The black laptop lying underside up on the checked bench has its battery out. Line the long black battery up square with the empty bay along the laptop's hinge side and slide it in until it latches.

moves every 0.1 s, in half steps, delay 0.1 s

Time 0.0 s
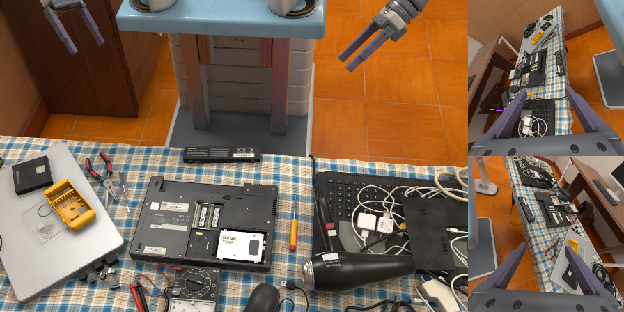C551 R401693498546566441449465421080e407587540 L553690471429563469500544590080e561590513

hold
L479516498504500501500
L447542495512500502500
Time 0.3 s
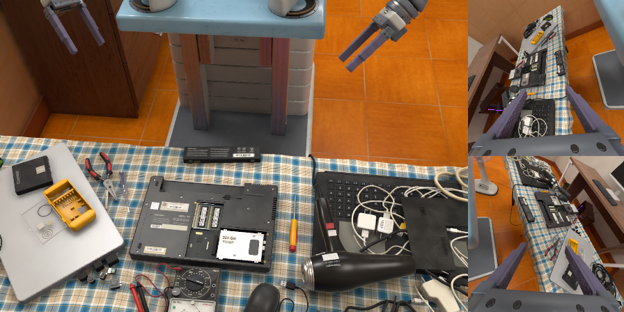C551 R401693498546566441449465421080e407587540 L553690470429563469500544590080e561590513

L416568492517502501500
L400582491520502501500
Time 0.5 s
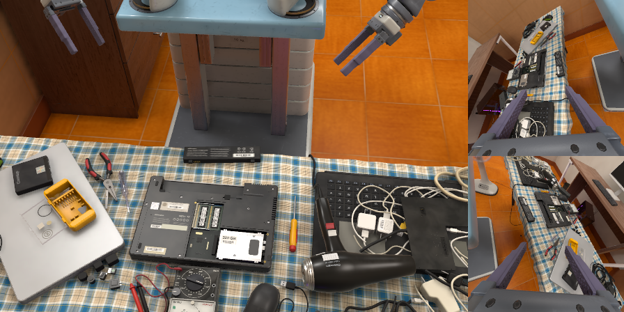C551 R401693498546566441449465421080e407587540 L547695470429564472499540592080e561591509

L396586490523502501500
L393586491523502501500
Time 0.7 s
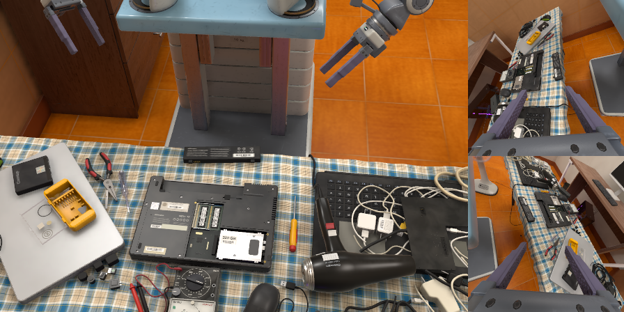C551 R401693498546566441449465421080e407587540 L539702469428565476500534594080e561593504

L393586491523502501500
L393586491521502502500
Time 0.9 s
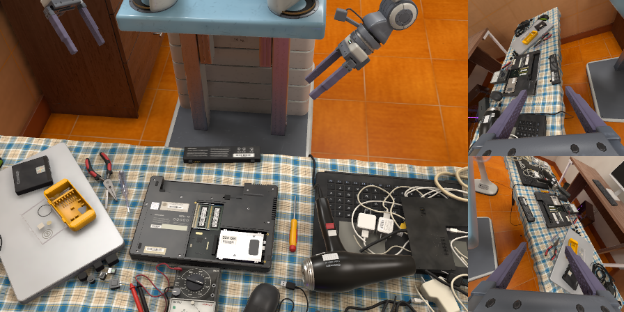C551 R401693498546566441449465421080e407587540 L530708468428566481501528596080e561596497

L394586492521502502500
L393586491521502502500
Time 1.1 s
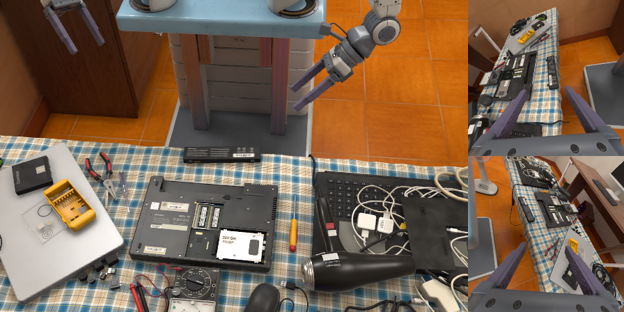C551 R401693498546566441449465421080e407587540 L521715467427567486501522597080e560601488

L393586491523502501500
L394586489523502501500
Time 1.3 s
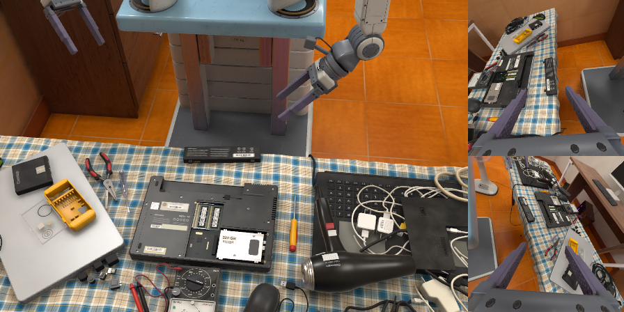C551 R401693498546566441449465421080e407587540 L513722466426567490502516599080e556607479

L394586489523502501500
L394584489521502502500
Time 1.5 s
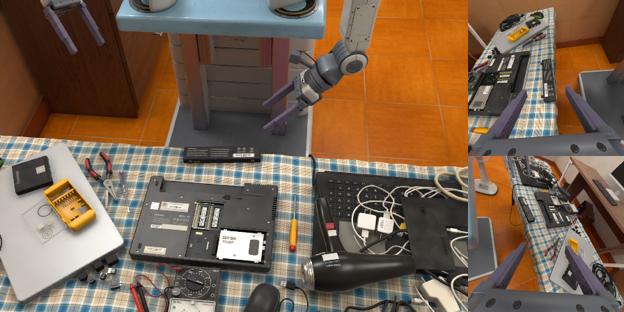C551 R401693498546566441449465421080e407587540 L504729465426567496502509600080e551613470

L407574489517500501500
L428556492514500502500
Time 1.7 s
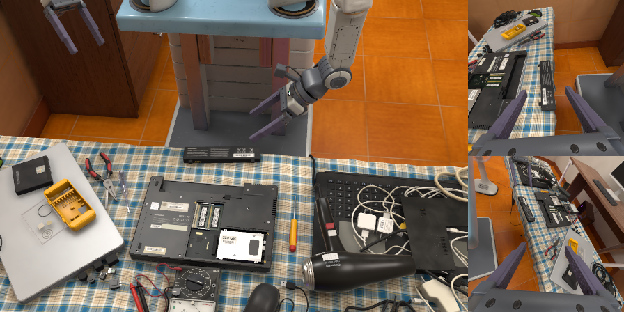C551 R401693498546566441449465421080e407587540 L496736464426567500503503600080e544620463

L455536494
L477518496
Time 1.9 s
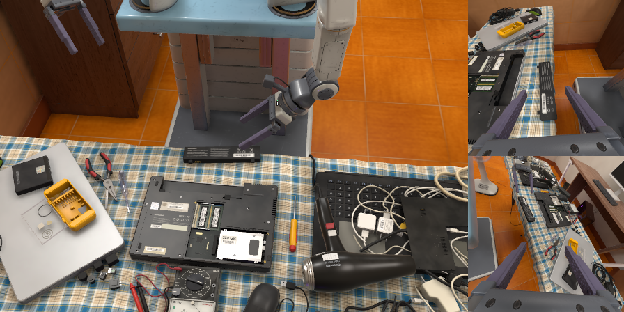C551 R401693498546566441449465421080e407587540 L491740464425567502503500600080e539624460

hold
hold
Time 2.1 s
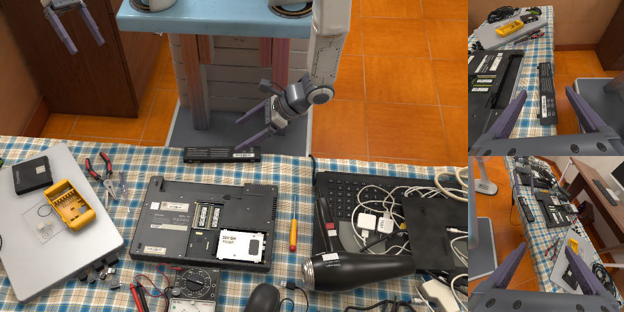C551 R401693498546566441449465421080e407587540 L490740463425567502503500600080e538625460

hold
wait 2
L473528501500500500493
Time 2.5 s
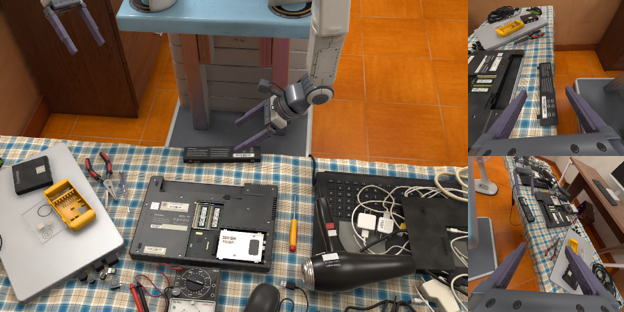C551 R401693498546566441449465421080e407587540 L490741463425566502503500600080e538625460

L448556503500500500488
L432578503
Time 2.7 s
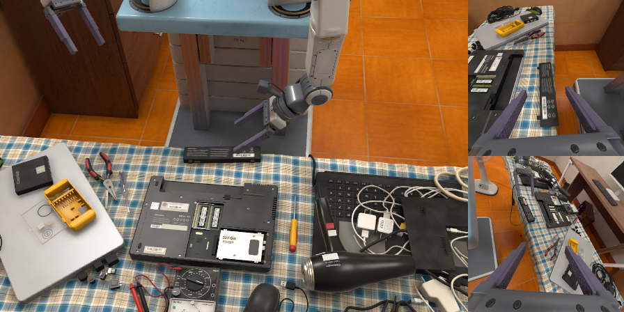C551 R401693498546566441449465421080e407587540 L487744463425566502503500600080e535628458

L436580504500500500486
L453568503
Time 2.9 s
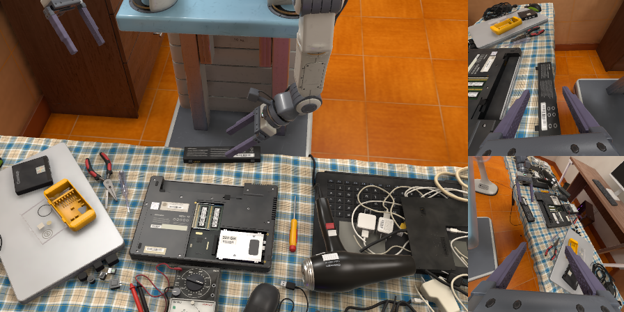C551 R401693498546566441449465421080e407587540 L482750464425566503503500600066e529635454

L470554501
L486534501
